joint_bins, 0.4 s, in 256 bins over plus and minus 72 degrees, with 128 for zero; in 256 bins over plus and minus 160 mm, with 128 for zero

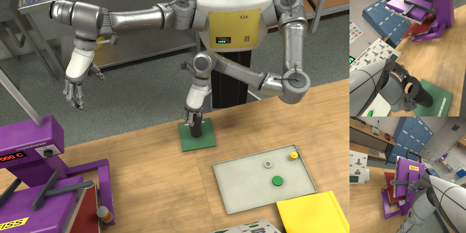R joints 101 79 -49 65 -113 106 -150, 630 -479 504, 0 0 -100, 87 -50 0, 104, tips 9 -10 133, 25 112 135, 7 113 135, -11 113 131. L joints 84 15 -67 116 49 -101 89, 509 -180 172, 0 0 -100, -94 34 0, 59, tips 12 -13 134, 26 -88 135, 7 -88 135, -11 -46 60. Torso joints 725. Camera 1267 -87 1321, -54 -12 -83, -4 99 -12

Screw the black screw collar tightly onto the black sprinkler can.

128 128 128 128 128 128 128 255 128 128 128 128 128 128 128 128 128 128 128 128 127 128 127 128 126 128 129 111 128 128 128 128 128 128 128 128 128 128 128 128 128
